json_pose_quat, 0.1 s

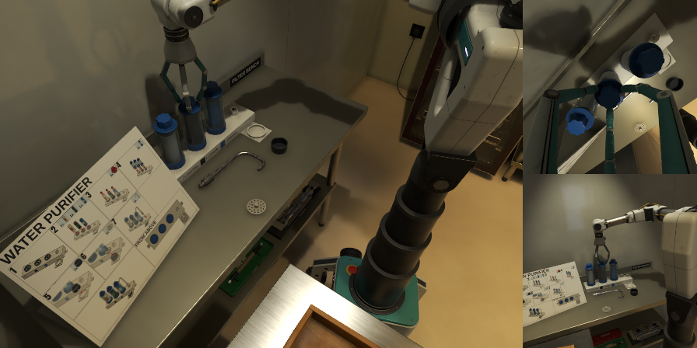R 676 -138 208, 0 0 -100, -99 12 0, 51, tips 0 -32 200, 28 16 200, -27 16 199. Base. Camera 270 683 884, 15 -65 -74, -97 -23 0
{"arm": {"position": [0.676, -0.138, 0.208], "rotation": [0.001, 0.664, -0.748, 0.000], "gripper": 0.051, "thumb": [0.000, -0.032, 0.200], "index": [0.028, 0.016, 0.200], "middle": [-0.027, 0.016, 0.199]}, "base": [0.000, 0.000, 0.000]}

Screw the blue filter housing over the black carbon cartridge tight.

{"arm": {"rotation": [0.001, 0.665, -0.747, 0.001], "index": [0.029, 0.016, 0.199], "middle": [-0.028, 0.016, 0.199]}}
